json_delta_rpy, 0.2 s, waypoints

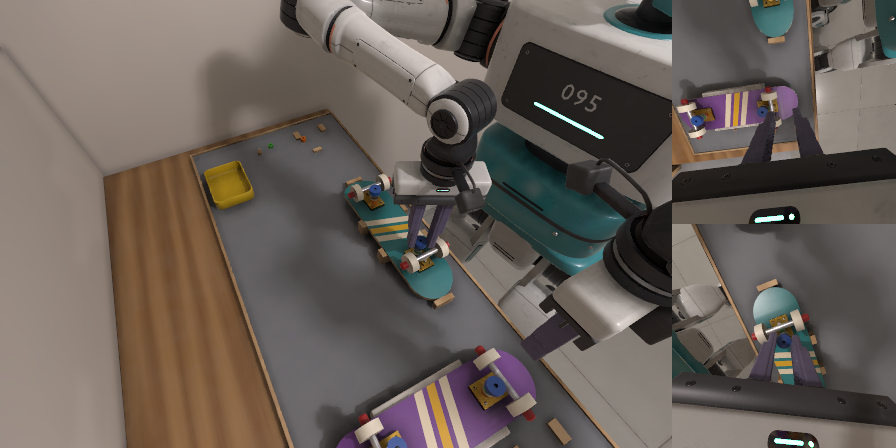R 310 -57 98, 0 0 -100, 80 -60 0, 24. L 345 173 183, 0 0 -100, -99 14 0, 30. Base. Camera 621 144 588, -33 -51 -79, -82 57 -2

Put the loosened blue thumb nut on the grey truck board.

{"right": {"position": {"x": 0.0, "y": 0.0, "z": 1.0}, "rotation": {"roll": 0.0, "pitch": 0.0, "yaw": 3.5}, "grip": 0.00}, "left": {"position": {"x": 0.2, "y": -0.1, "z": 0.2}}, "base": {"forward": -0.6, "left": 0.0, "turn_left": 0.0}}
